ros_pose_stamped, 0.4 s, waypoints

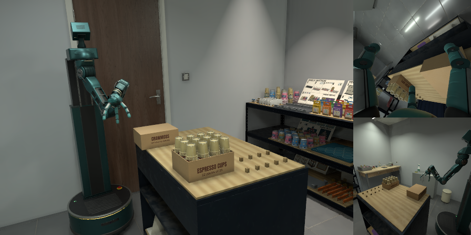R 531 58 211, 41 -13 -90, -17 96 -22, 148, tips 0 -84 152, 73 42 153, -73 42 153. Base. Camera 2027 -385 534, -84 49 -22, 51 86 -5
pose: {position: {x: 0.5307, y: 0.0577, z: 0.2112}, orientation: {x: -0.107, y: 0.969, z: -0.090, w: 0.204}}
gripper: {position: 0.1478}
thumb: {thumb_x: 0.0000, thumb_y: -0.0840, thumb_z: 0.1524}
index: {index_x: 0.0730, index_y: 0.0422, index_z: 0.1529}
middle: {middle_x: -0.0730, middle_y: 0.0421, middle_z: 0.1528}
base: {forward: 0.0000, left: 0.0000, turn_left: 0.000}

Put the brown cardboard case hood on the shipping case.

pose: {position: {x: 0.5511, y: 0.1300, z: 0.2106}, orientation: {x: -0.140, y: 0.962, z: -0.069, w: 0.224}}
thumb: {thumb_x: 0.0000, thumb_y: -0.0841, thumb_z: 0.1524}
index: {index_x: 0.0732, index_y: 0.0421, index_z: 0.1528}
middle: {middle_x: -0.0728, middle_y: 0.0424, middle_z: 0.1528}
